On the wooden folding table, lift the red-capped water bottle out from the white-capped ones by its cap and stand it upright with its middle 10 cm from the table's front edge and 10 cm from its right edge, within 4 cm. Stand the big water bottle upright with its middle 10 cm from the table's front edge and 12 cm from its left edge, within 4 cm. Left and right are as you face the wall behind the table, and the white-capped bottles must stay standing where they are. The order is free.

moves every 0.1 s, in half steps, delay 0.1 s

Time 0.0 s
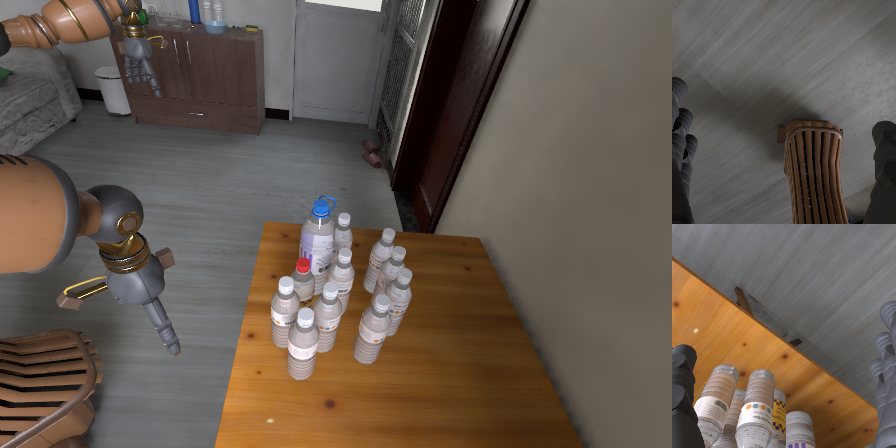C540 R434634337500600500429500570126t500425645i523574647m500574647r477574647e395526278 L356609535500600500572500430126t500576645i523426647m500426647r477426647e297567475

hold
Ri500503499r500503499
Ri500511495r500511495
Ri500517491r500517491
Ri500521487r500521487
Ri500517489r500517489
Ri500511492r500511492
Ri500507494r500507494
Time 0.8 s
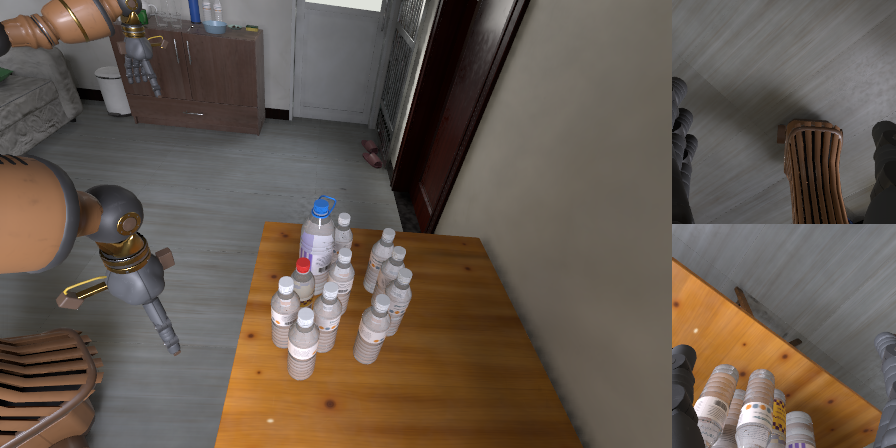C540 R434634337500600500429500570126t500424645i523595635m500574647r477595635e395526278 L356609535500600500572500430126t500576645i523426647m500426647r477426647e297567475

hold
Rt500501500m500499500
R506496507501502498500t500509500m500491500
R516492514503504497500t500512500m500488500
R526488527504504495500t500511500m500489500
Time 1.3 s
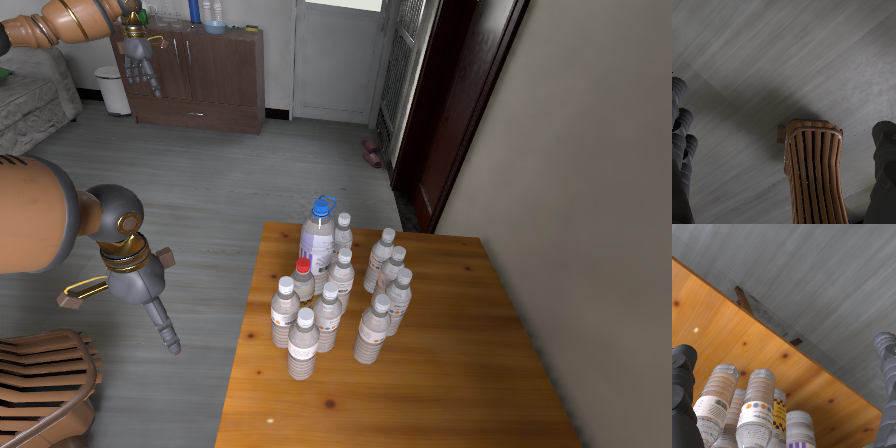C540 R434634337500600500429500570126t500427645i523602629m500571647r477602629e394528278 L356609535500600500572500430126t500576645i523426647m500426647r477426647e297567475

R535484537505506493500t500509499m500490499
R547478552508510490500t500507499m500489499
R558472562509512488500t500506500m500489500
R564470569509514488500t500507500m500488500
R566470569509514486500t500507500m500487500
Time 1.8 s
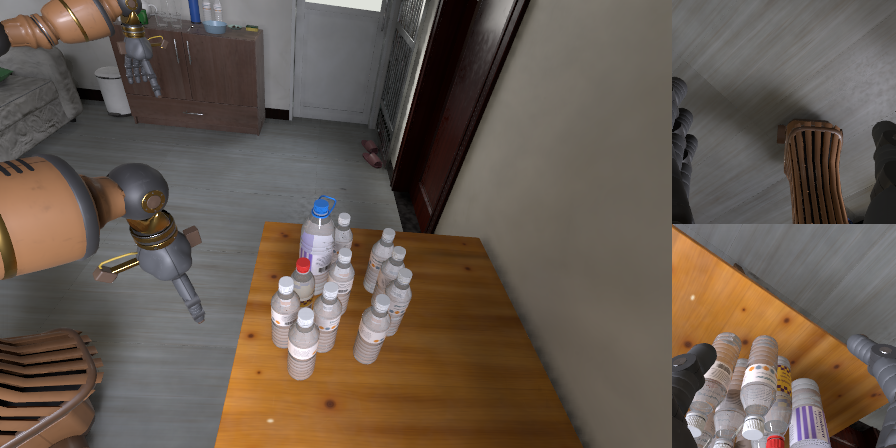C540 R446628349507600506435500576094t500441645i523602629m500552646r477602629e388551281 L356609535500600500572500430126t500576645i523426647m500426647r477426647e297567475

R566470569509514486500t500508500
R566470569509514486500t500509500m500495500 L498498499
R566470569510514485500t500509500m500498500
R567470568510512485500t500509500m500499500
R567468568511512487500t500498500m500497500
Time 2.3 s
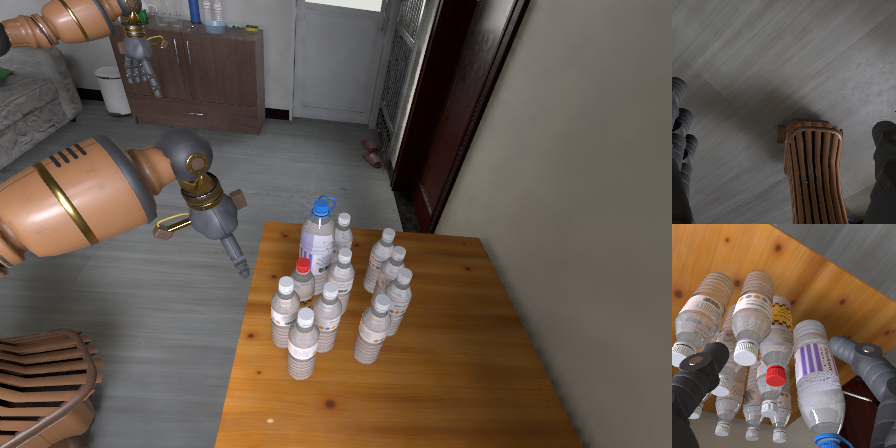C540 R464620368520597513445500584071t500451645i523602629m500540646r477602629e390570303 L356609535500600500572500430126t500576645i523426647m500426647r477426647e297567475

R566468569511514487500t500504500i500498502m500487499r500498502 L500500500
R567470568510514485500t500502499i500501500m500499500r500501500
R565470567510514485500m500503500
R565470567509514486500t500504500
R567470568509514486500
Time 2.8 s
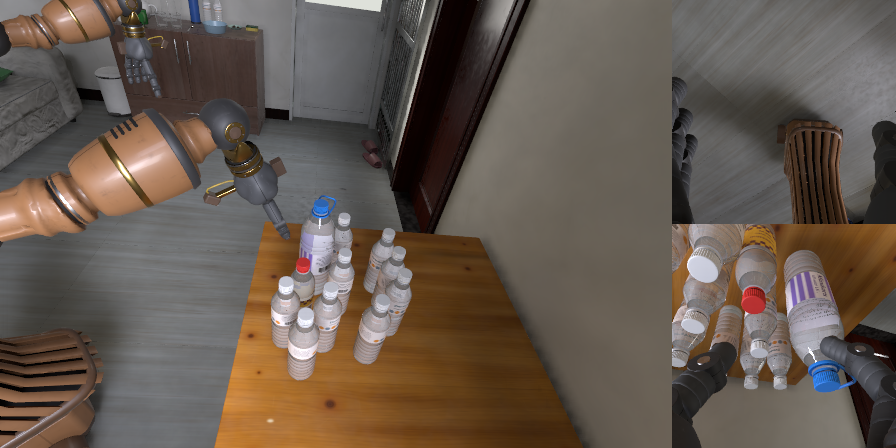C540 R483612387533593519456497590062t500456645i523603629m500536646r477603629e396575327 L356609535500600500572500430126t500576645i523426647m500426647r477426647e297567475

R562472564509512486500t500503500
R554474556509512486500
R547478545509510488500
R540482536505508491500
R530486528505506493500
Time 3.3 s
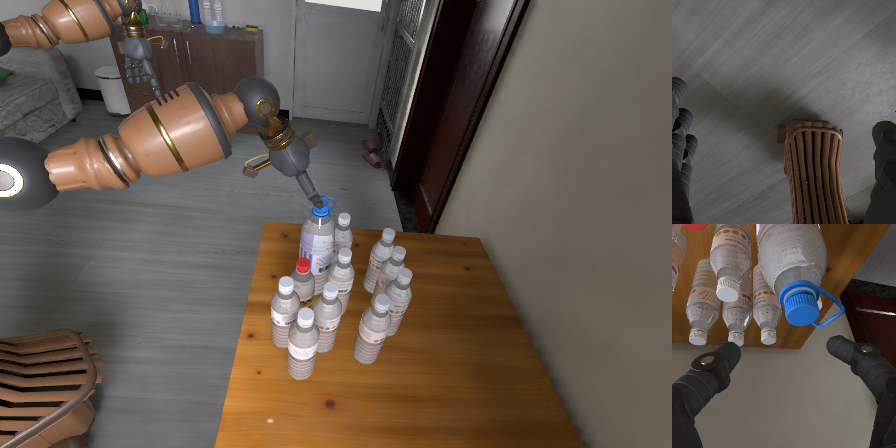C540 R499605404544587522465494594062t500459645i523603629m500539646r477603629e401570348 L356609535500600500572500430126t500576645i523426647m500426647r477426647e297567475

R520490520504504495500
R511494511501504496500
R505496504
R501500498501500498500
hold
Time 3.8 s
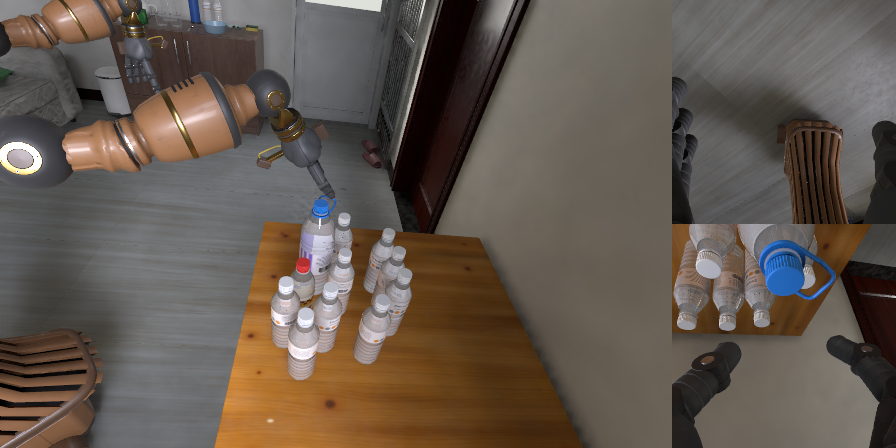C540 R504603409548585522469493595062t500459645i523603629m500539646r477603629e402567355 L356609535500600500572500430126t500576645i523426647m500426647r477426647e297567475

Rm500499500
R499506502t500505500m500495500
R498520506
R495534509t500505500m500495500
R495546509t500505500m500495500
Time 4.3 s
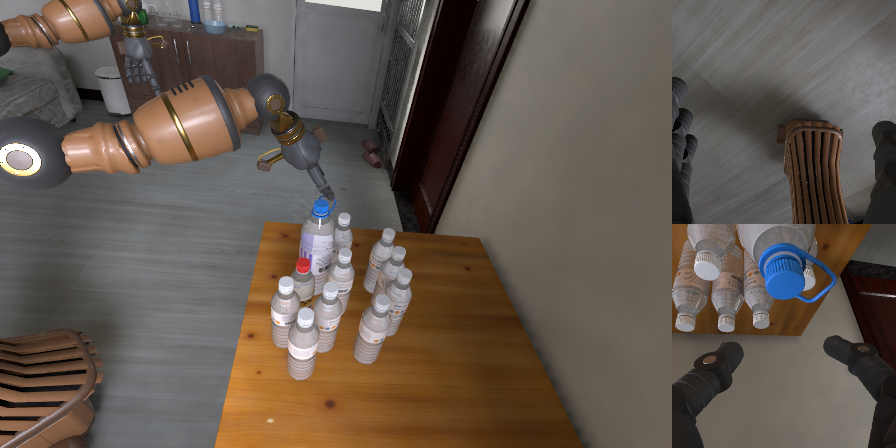C540 R504605409548584523469493595056t500462645i523603629m500536646r477603629e402567355 L356609535500600500572500430126t500576645i523426647m500426647r477426647e297567475

R495554507t500505500m500495500
R497552503t500505500m500495500
R497544501t500505500m500495500
R497534501t500505500m500495500
R498522499t500505500m500495500
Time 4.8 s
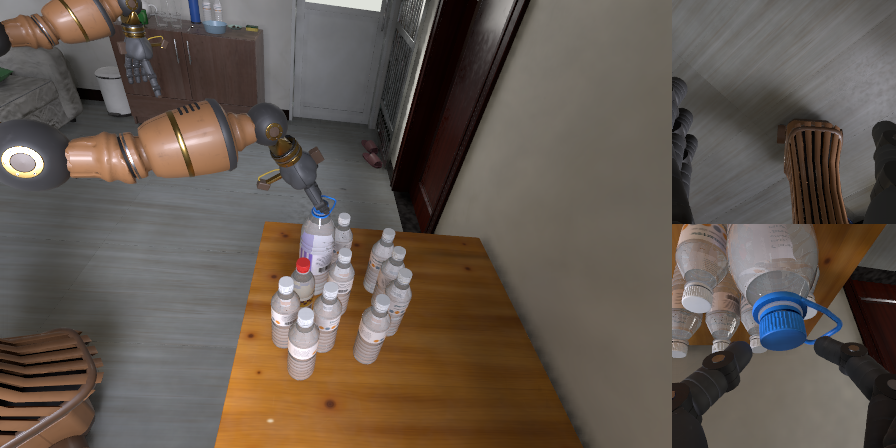C540 R503618411548585523469493595043t500468645i523603629m500529646r477603629e400569357 L356609535500600500572500430126t500576645i523426647m500426647r477426647e297567475

R500512500t500505500m500495500
R500506500t500505500m500495500
Rt500505500m500495500
Rt500505500m500500501
Rt500505498i500498502m500492497r500498502
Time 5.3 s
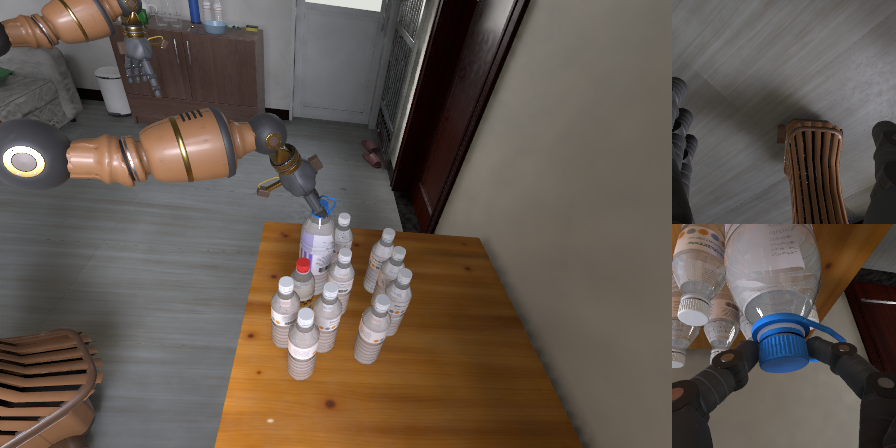C540 R503622411549584523469493595031t500474645i523603629m500523647r477603629e399570357 L356609535500600500572500430126t500576645i523426647m500426647r477426647e297567475

Rt500514495i500495504m500478491r500495504
Rt500521492i500494505m500466484r500494505
Rt500522491i500494505m500466484r500494505
R499498497t500522491i500494505m500466484r500494505
Ri500494505r500494505
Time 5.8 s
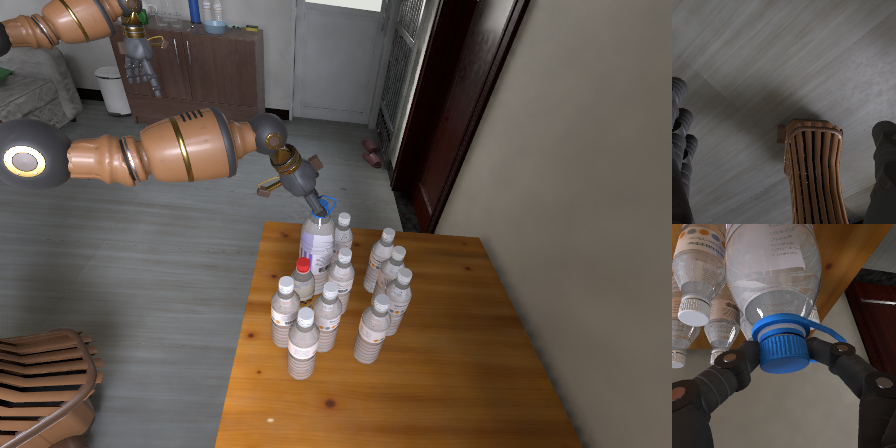C540 R503622411549584523469493595027t500476644i523597634m500521646r477597634e399570358 L356609535500600500572500430126t500576645i523426647m500426647r477426647e297567475

Ri500493505r500493505
hold
R499496497
Ri500496502r500496502
R499496497
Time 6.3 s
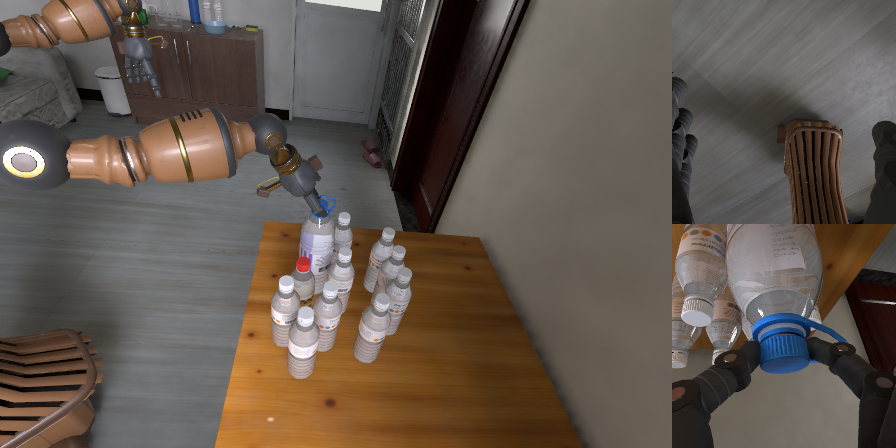C540 R503622411548585523469493595027t500476644i523589640m500521646r477589640e399570357 L356609535500600500572500430126t500576645i523426647m500426647r477426647e297567475

Ri500495503r500495503
Ri500495503r500495503
hold
hold
R499490497
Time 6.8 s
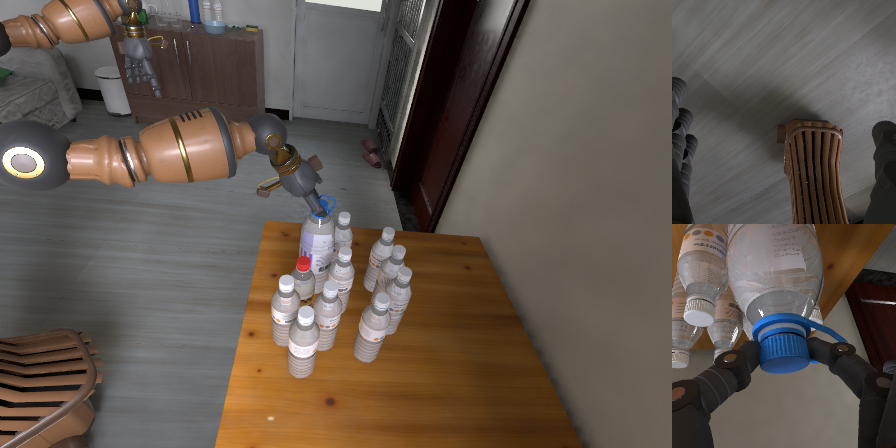C540 R503622411548584523469493595027t500476644i523582644m500521646r477582644e399570357 L356609535500600500572500430126t500576645i523426647m500426647r477426647e297567475

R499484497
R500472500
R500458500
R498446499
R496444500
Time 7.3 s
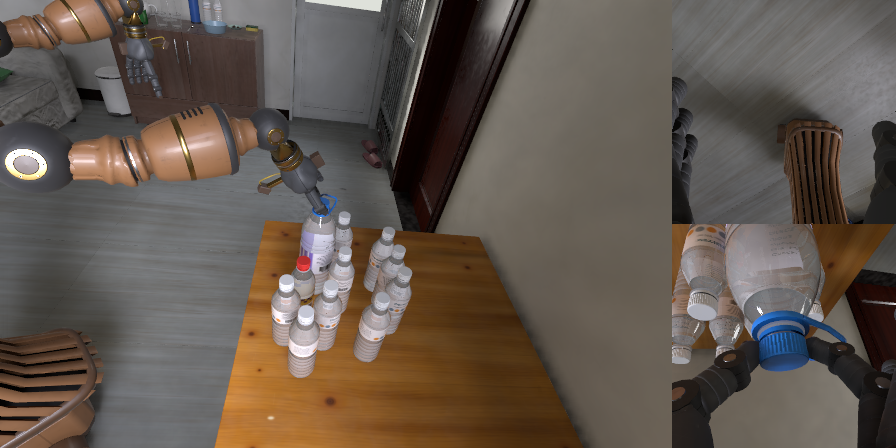C540 R504618411548585522469493595027t500476644i523582644m500521646r477582644e400570356 L357609536500600500572500430126t500576645i523426647m500426647r477426647e297567475

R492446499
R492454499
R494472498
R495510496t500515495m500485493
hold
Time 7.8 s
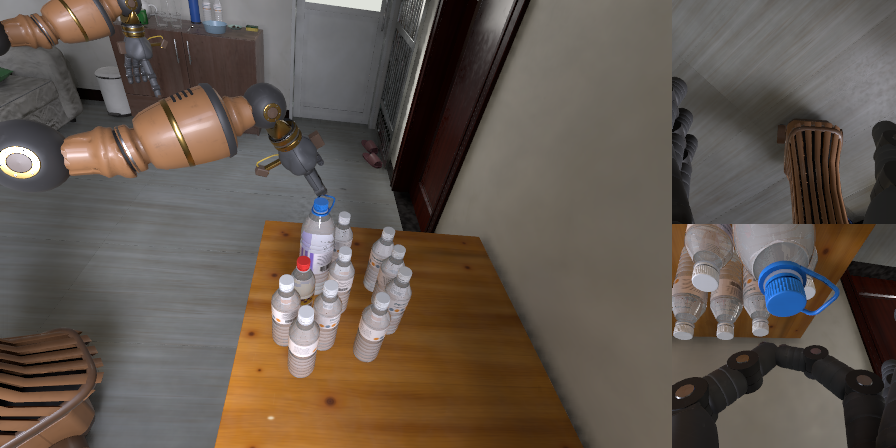C540 R503608411549584523468493595000t500488640i523582644m500500638r477582644e401569355 L356609535500600500572500430126t500576645i523426647m500426647r477426647e297566475

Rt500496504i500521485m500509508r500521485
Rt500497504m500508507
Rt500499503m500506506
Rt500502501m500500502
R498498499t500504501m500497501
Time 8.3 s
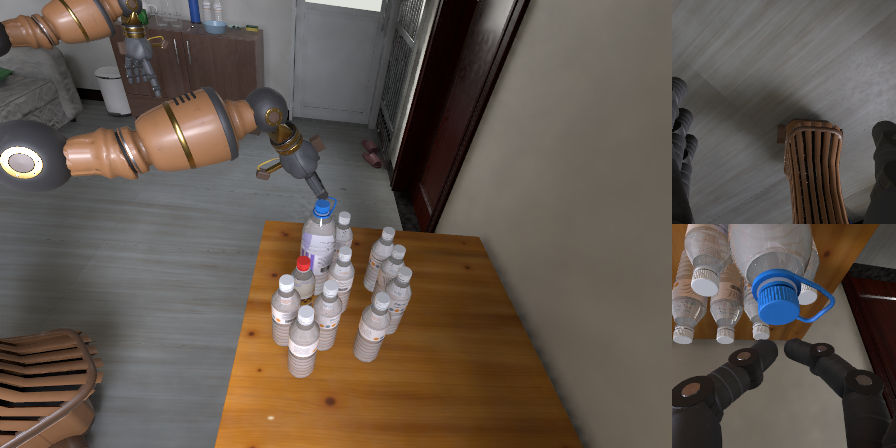C540 R503610411549584523468493595004t500486645i523601630m500508646r477601630e400569355 L356609535500600500572500430126t500576645i523426647m500426647r477426647e297567475

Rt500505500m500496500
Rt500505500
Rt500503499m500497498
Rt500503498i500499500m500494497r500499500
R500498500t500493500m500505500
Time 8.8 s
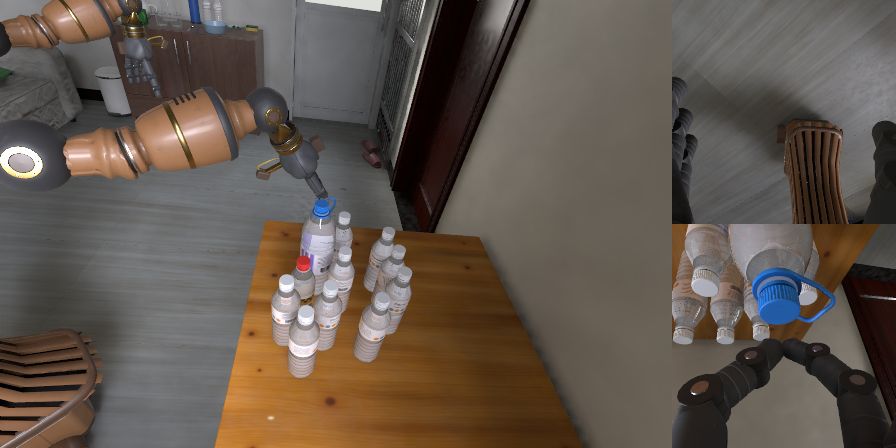C540 R503610411548584523469493595000t500491645i523603629m500505647r477603629e400569355 L356609535500600500572500430126t500576645i523426647m500426647r477426647e297567475

R502498501t500483501i500501500m500523501r500501500
Rt500472500m500531500
Rt500476500m500527500
Rt500483499
hold
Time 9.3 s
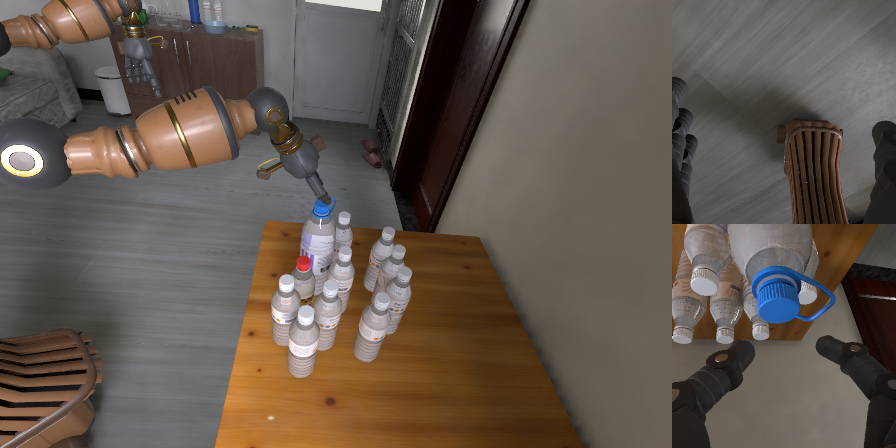C540 R504610411549584523468493595050t500467646i523603629m500534647r477603629e401568356 L356609535500600500572500430126t500576645i523426647m500426647r477426647e297567475

hold
hold
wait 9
R499498502
hold
hold
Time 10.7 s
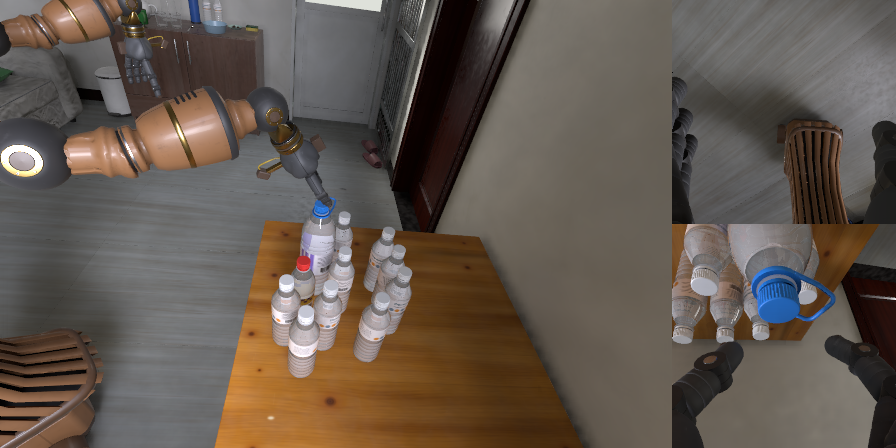C540 R504610411549584523469493595059t500461645i523603629m500538647r477603629e401568356 L356609535500600500572500430126t500576645i523426647m500426647r477426647e297567475

R500514500t500502500m500498500
R500530500t500505500m500495500
R498540499
R498542499t500505500m500495500
R500534500t500505500m500495500
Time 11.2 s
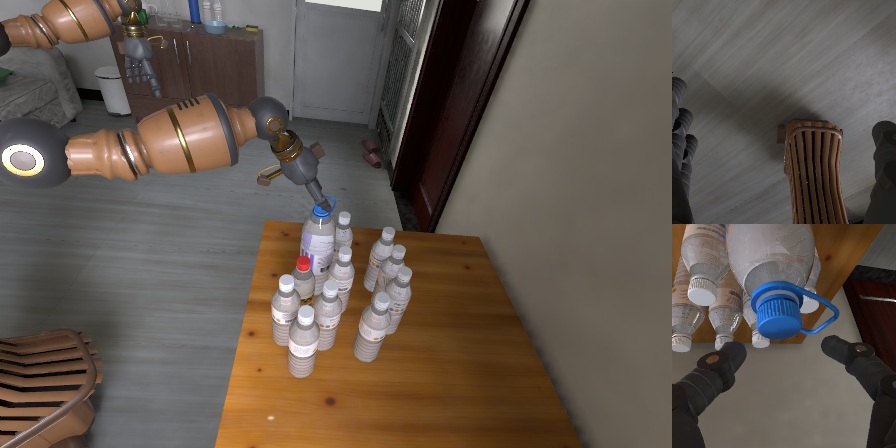C540 R504616411548585523469493595053t500464645i523603629m500534647r477603629e400569357 L356609535500600500572500430126t500576645i523426647m500426647r477426647e297567475

R500524500t500505500m500495500
R498512499t500505500m500494500
R498504499t500505500m500494500
R500502500t500505500m500494500
Rt500505500m500494500
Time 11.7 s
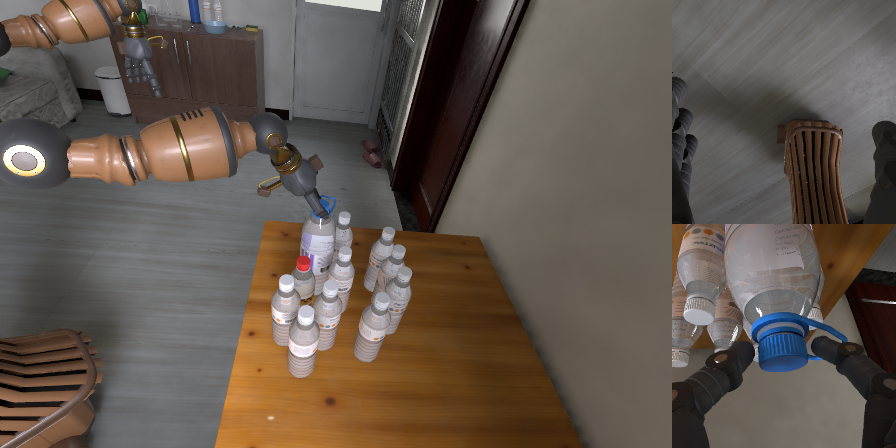C540 R504622411549584523469493595039t500470645i523603629m500527647r477603629e400569358 L356609535500600500572500430126t500576645i523426647m500426647r477426647e297567475

Rt500505500m500494500
Rt500505500m500494500
Rt500505499i500499501m500492498r500499501
Rt500513496i500495504m500480492r500495504
Rt500521491i500494505m500468484r500494505
Rt500523490i500494505m500466482r500494505
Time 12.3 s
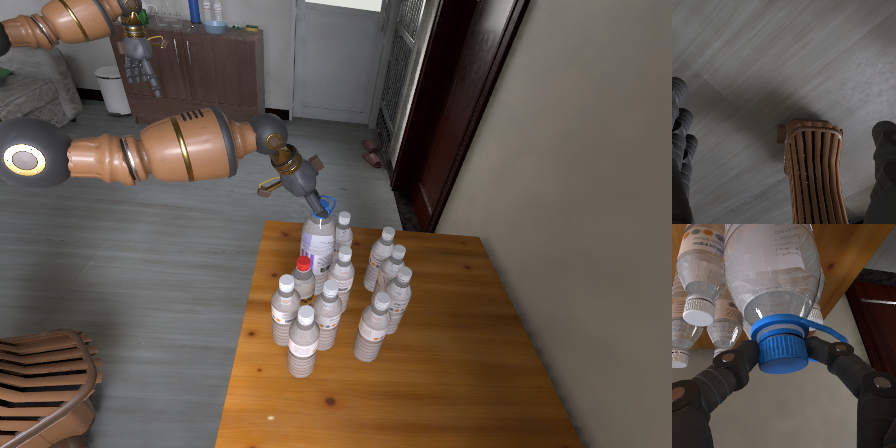C540 R504622411549584523469493595028t500475645i523600631m500521647r477600631e400569358 L356609535500600500572500430126t500576645i523426647m500426647r477426647e297567475

Rt500524490i500494505m500465482r500494505
Ri500494505r500494505
Rt500523491i500493505r500493505
Ri500493504r500493504
R498496499i500493504r500493504
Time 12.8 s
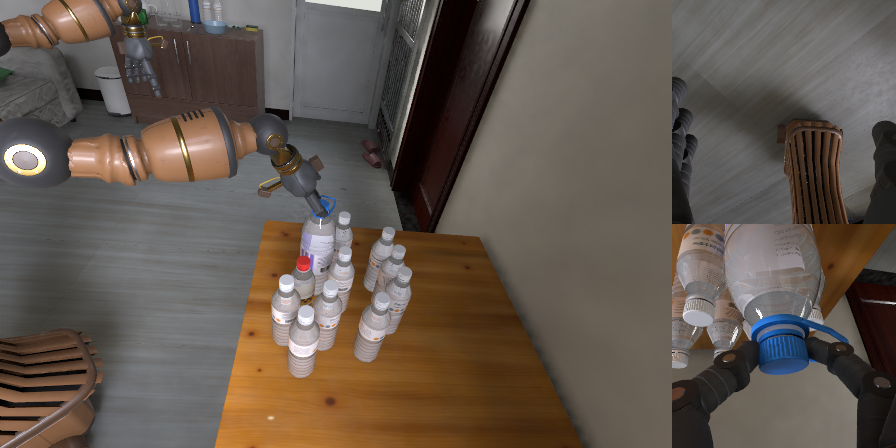C540 R504622411548584523468493595027t500476644i523591638m500520646r477591638e400569358 L356609535500600500572500430126t500576645i523426647m500426647r477426647e297567475

Ri500493504r500493504
Ri500493504r500493504
hold
hold
R498492499i500497501r500497501
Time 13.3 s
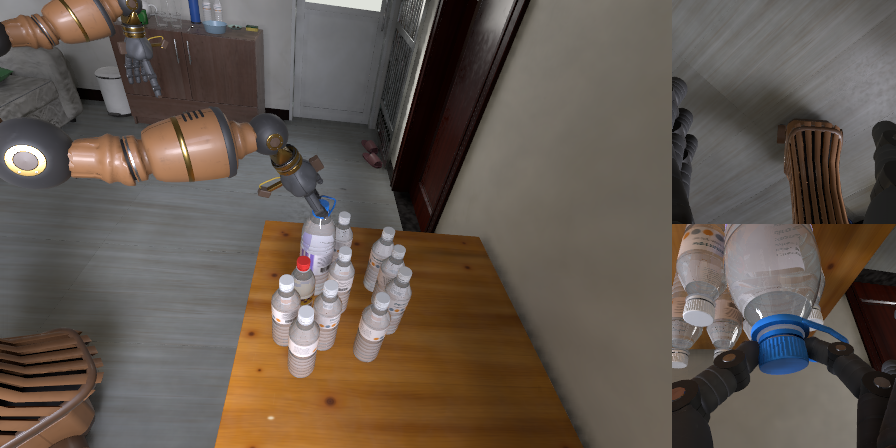C540 R504622411548584523468493595027t500476644i523581644m500520646r477581644e400569358 L356609535500600500572500430126t500576645i523426647m500426647r477426647e297567475

R498490499
R498484499
R498476499i500499501r500499501
R498466499
R498456499
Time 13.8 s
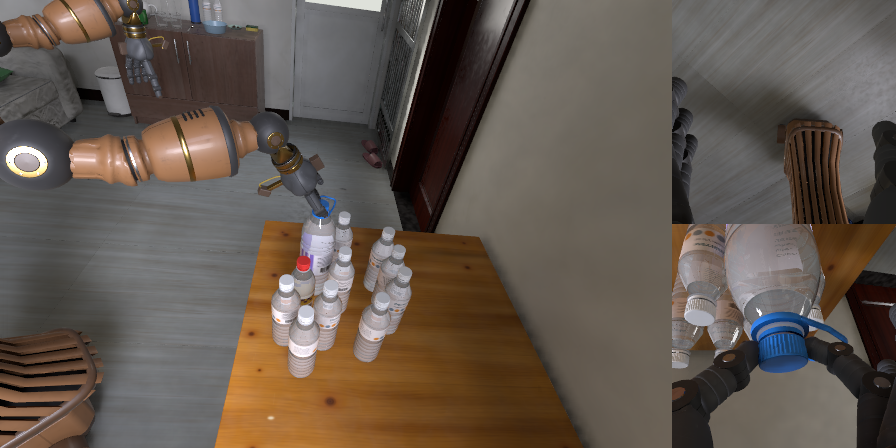C540 R504621411548585522469493595027t500475645i523579645m500520647r477579645e400569357 L357609535500600500572500430126t500576645i523426647m500426647r477426647e297567475

R496450499
R492444499
R494448500
R496460499
R494476498
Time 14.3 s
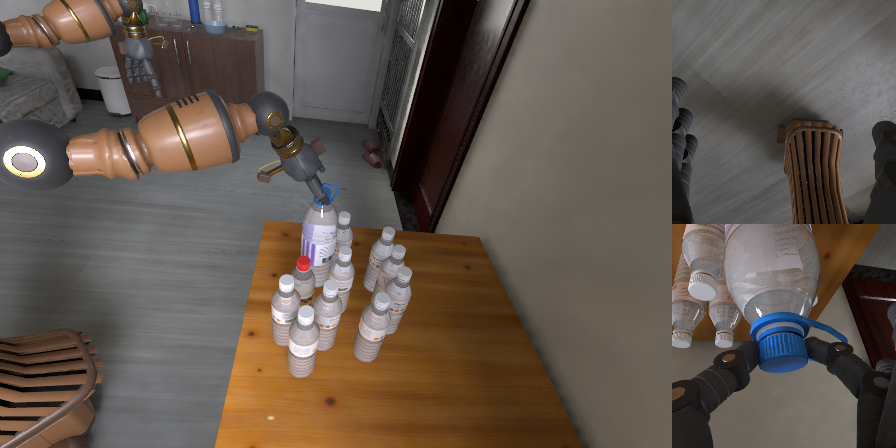C540 R504612411548585523469493595027t500475645i523578645m500520647r477578645e400569356 L356609535500600500572500430126t500576645i523426647m500426647r477426647e297567475

hold
hold
hold
hold
hold
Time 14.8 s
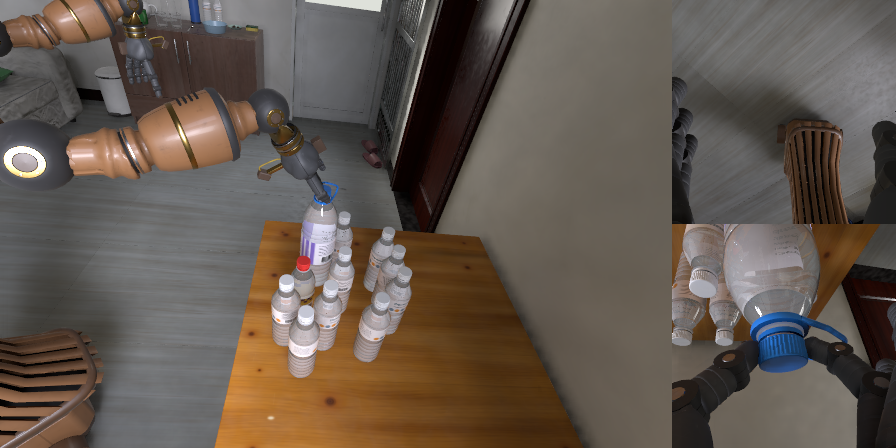C540 R504611411548585523469493595027t500475645i523578645m500520647r477578645e401568356 L357609535500600500572500430126t500576645i523426647m500426647r477426647e297567475

R494484500
R492484499
hold
hold
hold
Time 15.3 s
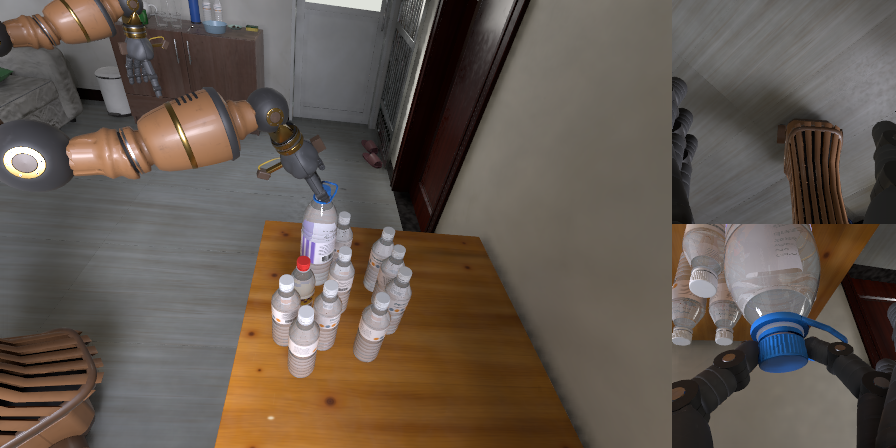C540 R504611411548585523469493595027t500475645i523578645m500520647r477578645e400569356 L357609535500600500572500430126t500576645i523426647m500426647r477426647e297567475

hold
hold
hold
hold
hold
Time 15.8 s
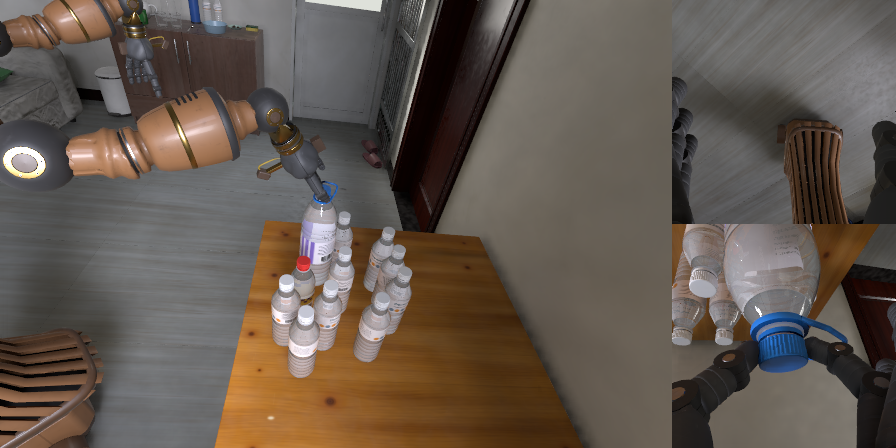C540 R504611411548585523469493595027t500475645i523578645m500520647r477578645e400569356 L357609535500600500572500430126t500576645i523426647m500426647r477426647e297567475

hold
R494486498
hold
R491486501
R485486505
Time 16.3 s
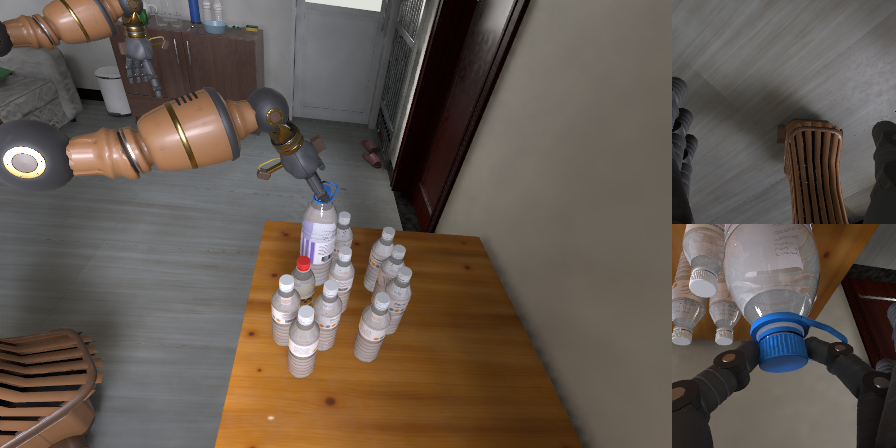C540 R504611411548585523469493595027t500475645i523578645m500520647r477578645e400569356 L357609535500600500572500430126t500576645i523426647m500426647r477426647e297567475

R477486511501498498500
R471486515501496498500
R466486522500496500500
R462486526500496500500
R459488530500496500500
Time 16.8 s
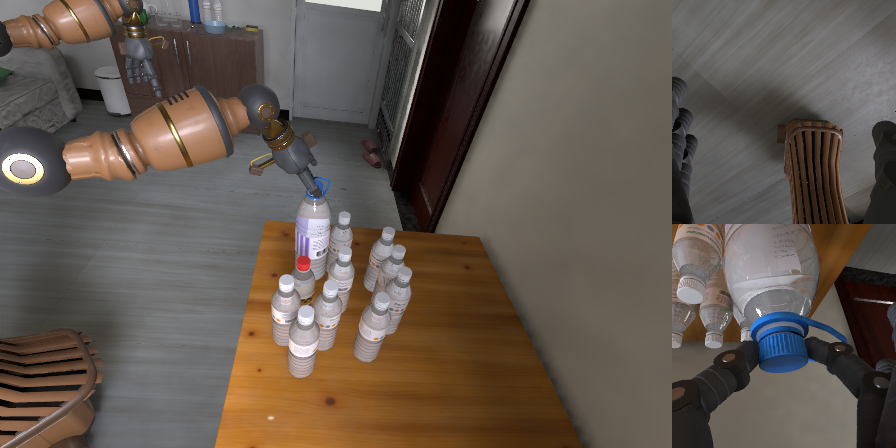C540 R498610416548585524466493594027t500475645i523578645m500520647r477578645e398571356 L357609535500600500572500430126t500576645i523426647m500426647r477426647e297567475

R457488535500494500500
R457486541501494498500
R459486547501494498500
R464488551500494500500
R472486553500492500500
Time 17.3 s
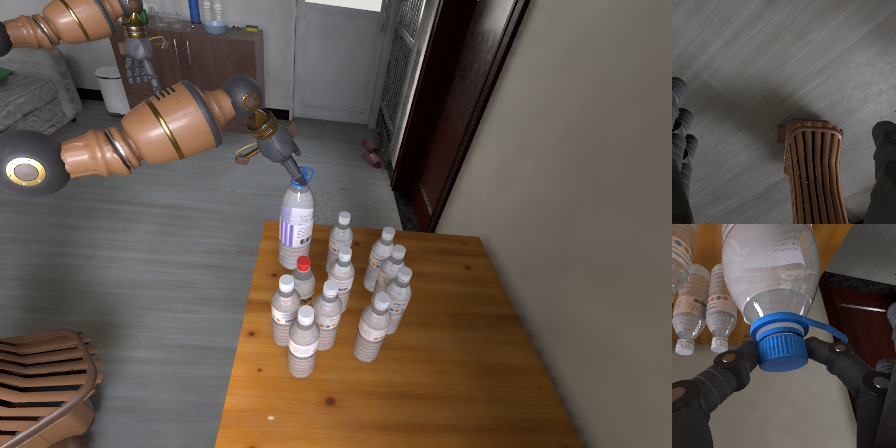C540 R488611427547585526461493592027t500475645i523578645m500520647r477578645e393576361 L356609535500600500572500430126t500576645i523426647m500426647r477426647e297567475

R480486554500492500500
R485486556501494498500
R489486553501494498500
R491486548
R493490540501496498500
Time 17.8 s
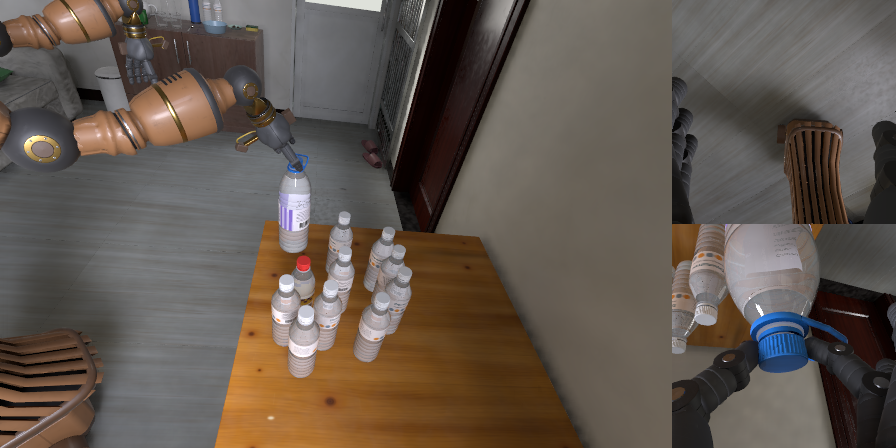C540 R485611443545585529456493589027t500475645i523578645m500520647r477578645e391572372 L357609536500600500572500430126t500576645i523426647m500426647r477426647e297567475

R494496534503496499500
R497506526500496500500
R496512522500496500500
R494518515
R496516505
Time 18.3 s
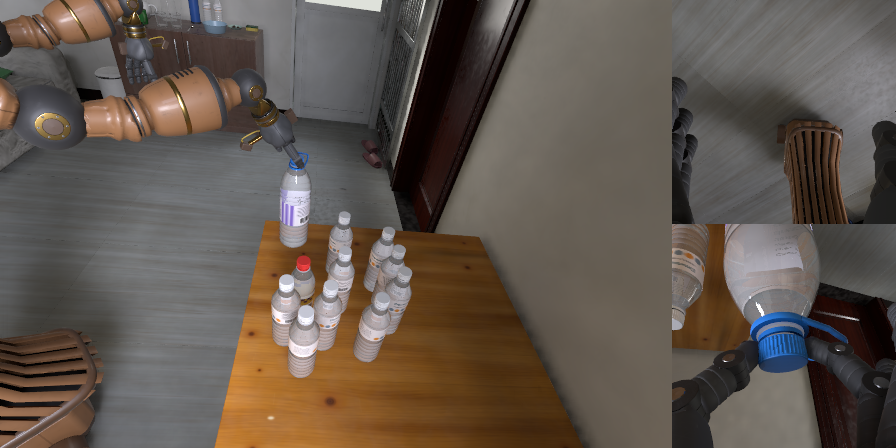C540 R485616452543585531453493588027t500475645i523578645m500520647r477578645e392566380 L356609536500600500572500430126t500576645i523426647m500426647r477426647e297567475

R496512499
R495508496
R495504496
R494500498
R494494498
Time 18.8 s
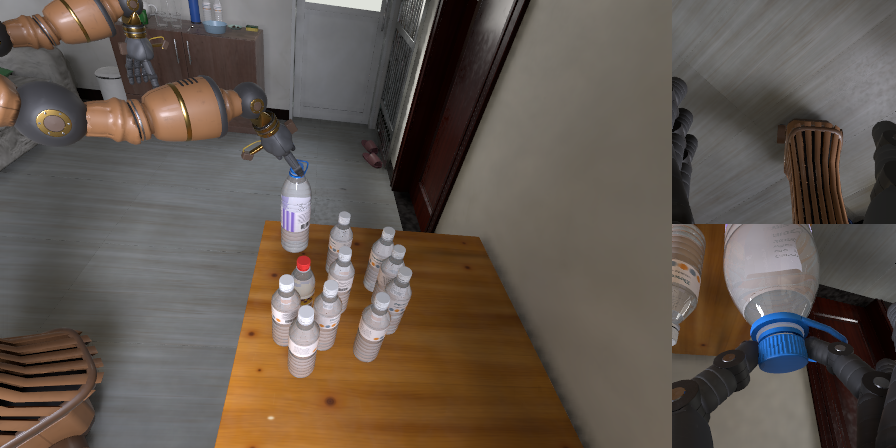C540 R486622452544585531453492588027t500475645i523578645m500520647r477578645e392565381 L356609536500600500572500430126t500576645i523426647m500426647r477426647e297567475

hold
hold
hold
R498504499t500518494i500500499m500473488r500500499
R498506499t500506498i500500499m500490497r500500499
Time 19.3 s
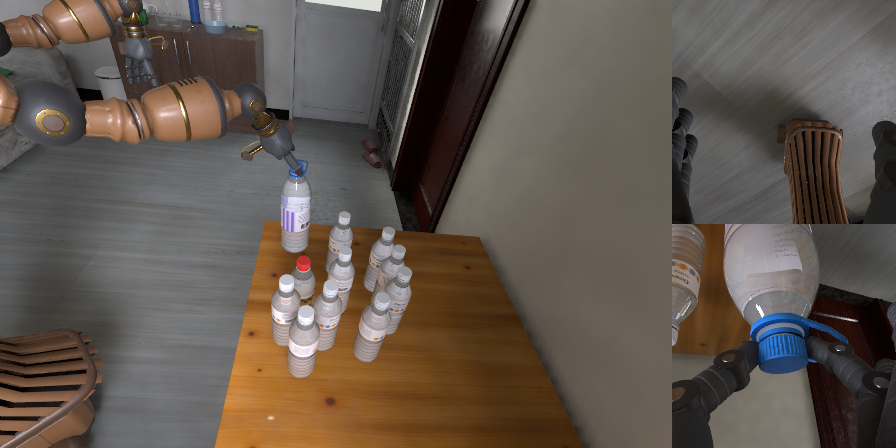C540 R485622452544585531453493588027t500475645i523578645m500520647r477578645e392565381 L356609536500600500572500430126t500576645i523426647m500426647r477426647e297567475

Rt500499500i500501500m500501500r500501500
Rt500498500i500501500m500502500r500501500
Rt500497500m500503500
R496500499t500496500m500504500
R497484497t500487500i500511494m500513500r500511494
